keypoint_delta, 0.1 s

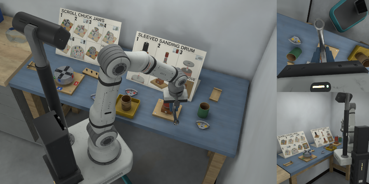R 193 1179 932, 3 100 0, -100 3 -5, 17. Base. Camera 2203, 1 75 66, 100 -1 0

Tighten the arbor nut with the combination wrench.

R477500502477502496511499505 B500500500
